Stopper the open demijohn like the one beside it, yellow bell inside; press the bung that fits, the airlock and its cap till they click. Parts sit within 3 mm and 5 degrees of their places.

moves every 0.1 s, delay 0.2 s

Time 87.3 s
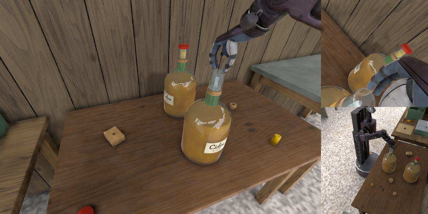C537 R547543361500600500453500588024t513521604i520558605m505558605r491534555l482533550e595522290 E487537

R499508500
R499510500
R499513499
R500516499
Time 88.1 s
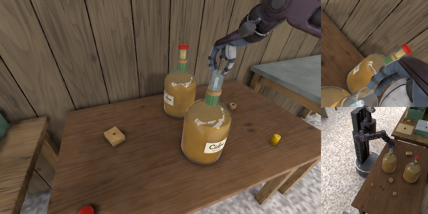C537 R547545362499600503453497588024t512522604i520559605m504558603r492534555l482533550e597524291 E487537

R500520502r500500498l501500498
Rr500500498
hold
R500520504r500500498l500500498
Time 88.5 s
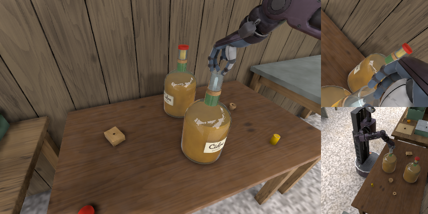C537 R547546362499600502453498588019t511525602i520561605m505552603r492534552l482533547e597524291 E487537

R500521504
R500522504
Rt503511498r500500498l500501498
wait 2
R500516504t503509499i499491499m500501501r500501500
R500510504t503500501i500496500m501507502r500500503l500500502
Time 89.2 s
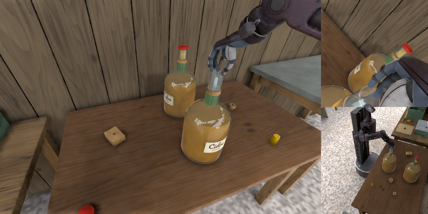C537 R547546362499600502453498588019t510525602i520562605m505551602r492533549l482534544e597524292 E487537

R500497504t502491502i500502500m501513502r500500506l500499503e497493499
R500484503t502488502i500505500m500513502l500499506
R504477501t501488501i500507500m500512501
R509479498501501500500t500494500i500504500m500505500
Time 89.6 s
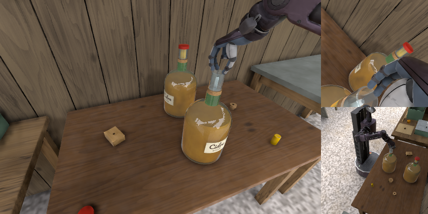C537 R547544361500600500453500588027t512521604i520561605m505559604r492533553l482534546e596522290 E487537

R520494498501504500500t500498500m500501500r500500501
R531510500500507499500
R540523501500509500500
R545529502500510500500
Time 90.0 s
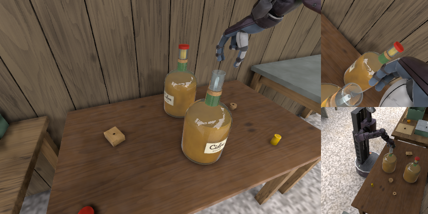C537 R554539361500600500456500590042t513512604i520566605m505567605r492533555l482533550e596521289 E487537

R547533503500510500500e520525486
R547535503500510499500
R547536503500509499500
R546536503500509500500
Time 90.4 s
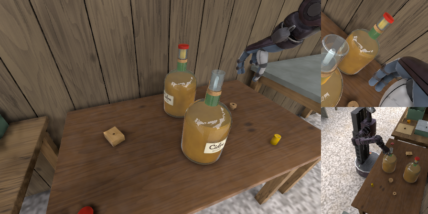C537 R570550362500600500467500595042t513512605i520566605m505566605r492533555l482533550e604530284 E487537

R545536504500508500500
R545537504500508499500
R544538504500508499500
R544539503500508499500
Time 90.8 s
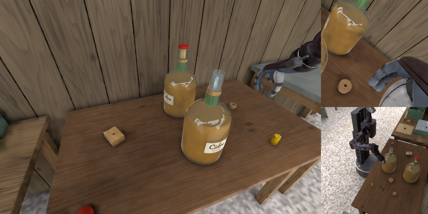C537 R592566364499600500481500598042t513512605i520566605m505566605r492533555l482533550e609541279 E487537

R543540503500507500500
R542540504500507500500
R541542504500507499500
R539543504501506499500e499511505
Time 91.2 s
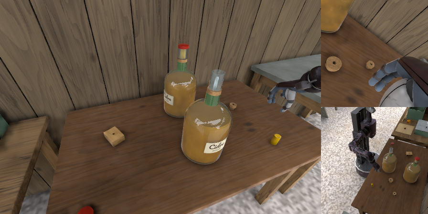C537 R610583366499600500491500600042t513512605i520566605m505566605r492533555l482533550e612549277 E487537

R536545503501506499500
R531546502500505500500
R521543502500504500500
R510539501
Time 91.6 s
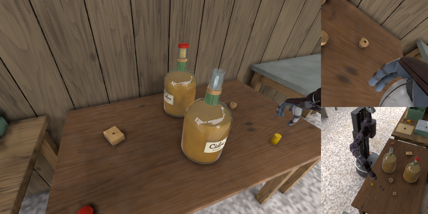C537 R627601367500600500500500600042t513512605i520566605m505566605r492533555l482533550e611552279 E487537

R503529500501501499500
R500518499
R498507499
R498501499
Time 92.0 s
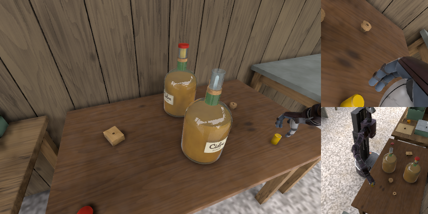C537 R631616368500600500503500600042t513512605i520566605m505566605r492533555l482533550e609555284 E487537

hold
hold
R498502500
R498506502
R498510502
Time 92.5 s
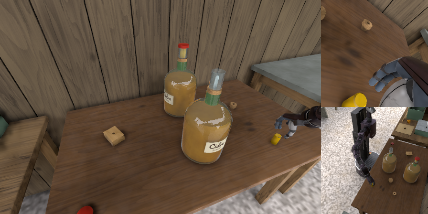C537 R631617368500600500503500600042t513512605i520566605m505566605r492533555l482533550e609556284 E487537

R498512502
R499511500
R498508500
R499504499
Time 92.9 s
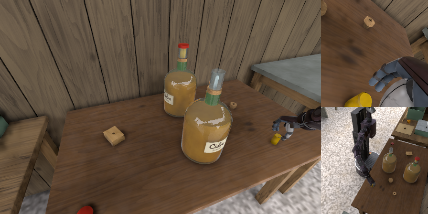C537 R631621369500600500503500600042t513512605i520566605m505566605r492533555l482533550e607557286 E487537

hold
hold
Rt500506500i500495500m500495500
hold
Ri500495500m500495500
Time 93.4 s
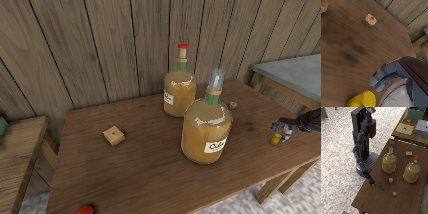C537 R631623369500600500503500600042t513512605i520566605m505566605r492533555l482533550e607558287 E487537

Rt500504500i500495500m500495500
Rt500504500i500495500m500495500
Rt500504500i500495500m500495500
Rt500504500i500495500m500495500
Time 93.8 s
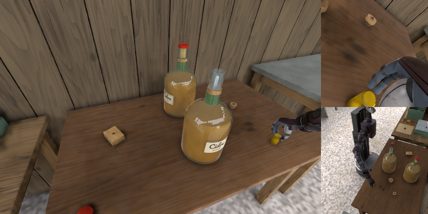C537 R631623369500600500503500600030t513518605i520560605m505560605r492533555l482533550e607558287 E487537

Rt500505500i500495500m500495500
Rt500500499i499500500m500495500
Rt500501500i500499500m500499500
Rt500506498i500497499m500499499r500500499
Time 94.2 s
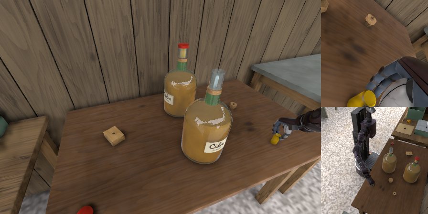C537 R631623369500600500503500600021t513522605i520555606m505554605r492533555l482533550e607558287 E487537

Rt500508499r500500498l500500498
R498499499t500507499
Rt501505499m500498499r500500498
Rl501500498
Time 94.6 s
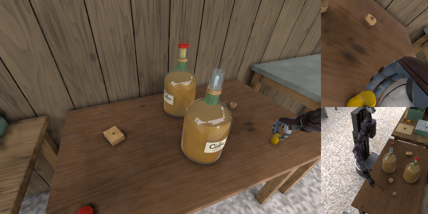C537 R631623369500600500503500600020t512522604i520555605m505554605r492533554l482533549e607558287 E487537

Rr500501498
hold
hold
R499494499
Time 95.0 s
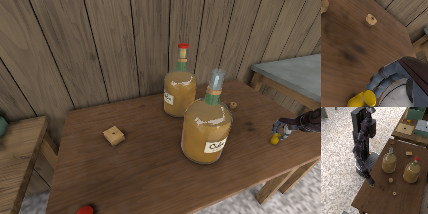C537 R631623369500600500503500600020t513522604i521555605m505554605r492534552l482533547e607558287 E487537

R498487499
R494476499500499500500
R488466498500497500500
R480457497500496500500
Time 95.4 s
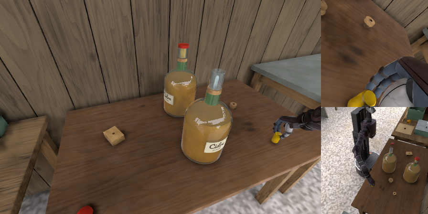C537 R631621369500600500503500600020t513522604i521555605m505554605r492534551l482533546e607557286 E487537

R472452496500495500500
R467449496500494500500
R466450496499494500500
R466453496499494500500
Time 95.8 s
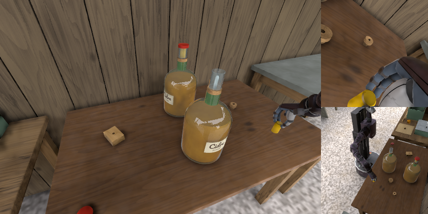C537 R622602368500600501497499600020t513522604i521555605m505554605r492534551l482533546e611554280 E487537

R464452496500494500500
R463453496500494500500
R463453496500494500500
R462454496499493500500
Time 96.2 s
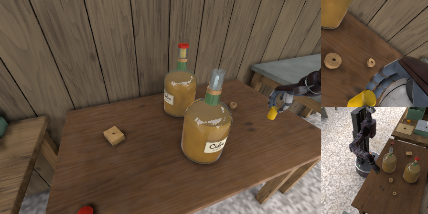C537 R608582366501600501489500599020t513522604i521555605m505554605r492534551l482533546e612551278 E487537

R462454496499493500500
R461455496500493501500
R460455495500493501500t501505499i499496499e490477511
R460455495500493500500e488470510
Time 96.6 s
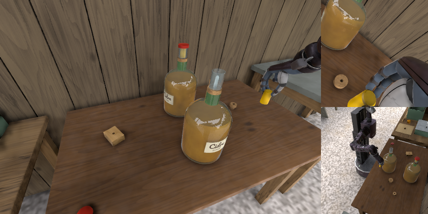C537 R595566365501600500480500598020t513522604i521555605m505554605r492534551l482533546e609545281 E487537

R460457496500493500500e485465508
R459457496500493500500e482463506
R458457495500493500500e480463505
R457459495500493500500e477464506
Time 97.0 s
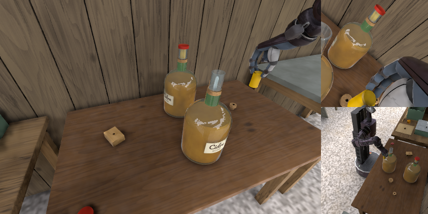C537 R576546363500600500470500595020t513522604i520555605m505554605r492534551l482533546e604534285 E487537

R457461496500492501500e475468507
R459467496500492501500e476473508
R461473496500493500500e478478507
R469488498500495500500e486488505
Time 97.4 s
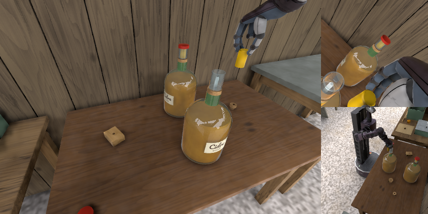C537 R561531362500600500461500592020t513522604i520555605m505554605r492534551l482533546e595519288 E487537

R478502499500496500500e494497504
R489510500
R496512499
R499508499
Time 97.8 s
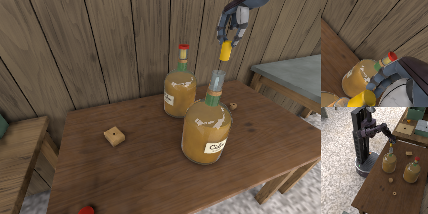C537 R548526361501600500453501588020t513522604i520555605m505554605r492534551l482533546e589513290 E487537

hold
hold
R498499499
hold
R499502500
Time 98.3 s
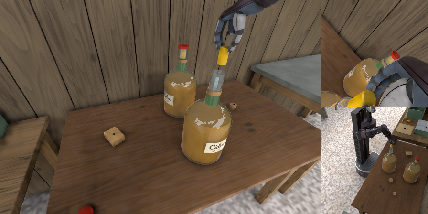C537 R547529361500600500453500588020t513522604i520555605m505554605r492534551l482533546e590515290 E487537

R499506500500500501500
R499511500499500502500
R500514500499500502500
R500516500
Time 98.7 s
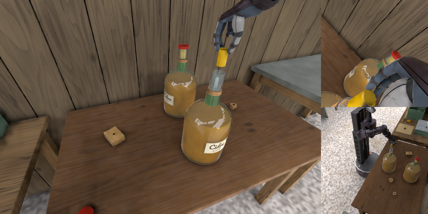C537 R547531362499600500453500588020t513522604i520555605m505554605r492534551l482533546e590515291 E487537

R499517500
R499517499
R499517499
R499516499
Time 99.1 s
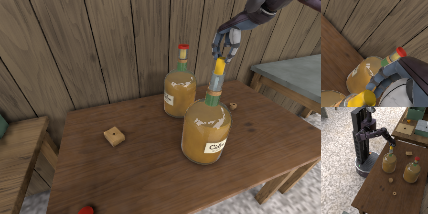C537 R547538362498600499453500588020t513522604i520555605m505554605r492534551l482533546e593519291 E487537

R499514499e504504498
R499509499
R499503499
hold
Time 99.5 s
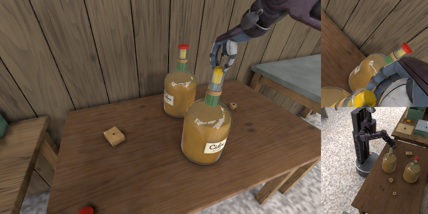C537 R547544362498600499453500588020t513522604i520555605m505554605r492534551l482533546e595522290 E487537

hold
Rt500503500i499498500m500499500
Rt500501500i500499500m500499500
Rt500498500i500502500m500502500
Rt500496500i500504500m500505500
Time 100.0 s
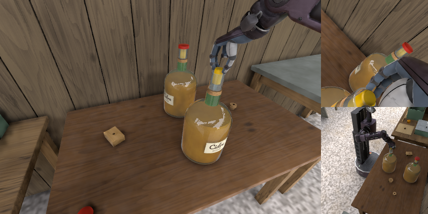C537 R547544362498600499453500588020t513522605i520555606m505554605r492534551l482533546e595522290 E487537

Ri500504500
Ri500503500m500504500r500500501l500500501
Rr500500502
Rm500502500l500499502
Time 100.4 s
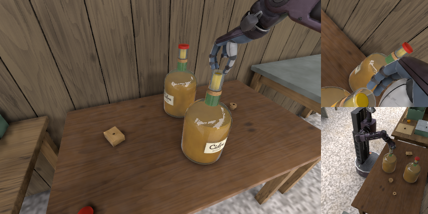C537 R547544362498600499453500588028t513518605i520559606m505558605r492534551l482533546e595522290 E487537

R499498499r500500502l500499502
R499494499t500501500
R499488500r500500502l500500501
R499482500l500500501
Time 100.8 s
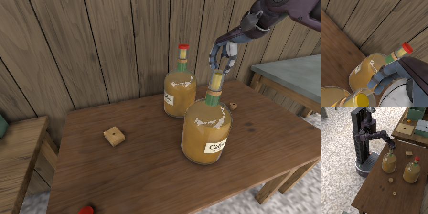C537 R547544362498600499453500588030t513518605i520560606m505560605r492534554l482532549e595522290 E487537

R499481499
R499484499
R499491499
R499496499
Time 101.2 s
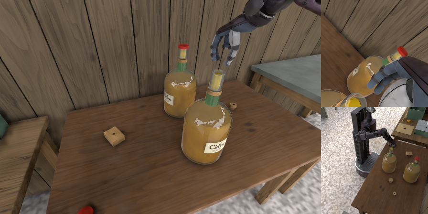C537 R547537362498600499453500588029t513519605i520560606m505561605r492534555l482532550e593519290 E487537

hold
hold
hold
R499495499t500489500i500511500m500511500
R498489499t500483500i500517500m500517500
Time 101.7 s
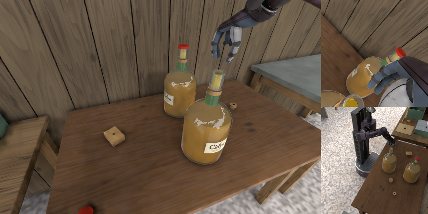C537 R547536362498600499453500588029t513519605i520560606m505561605r492534555l482532550e592518291 E487537

R492483495m500514500
R483483490
R472493483500498499500e495489496
R464505478501496499500e498493495
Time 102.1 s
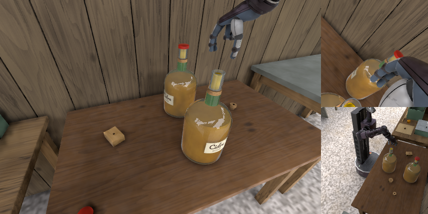C537 R545531361498600499453500588060t513503605i520576606m505576605r492534555l482532550e591517291 E487537

R460518474501494499500e501498497
R459526473500493499500e501501500
R458530473500493500500e499501502
R458532473500494500500e496500504
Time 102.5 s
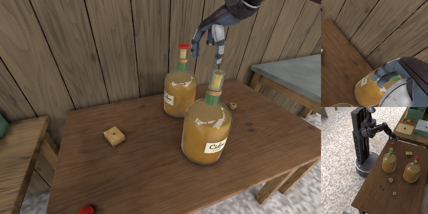C537 R531535352500600500448500585063t513501605i520577606m505577605r492534555l482532550e590514289 E487537

R458533473500494500500e493498506
R459534474500495500500e489495508
R459535474500496500500e484494510
R460534474500496501500e480492510
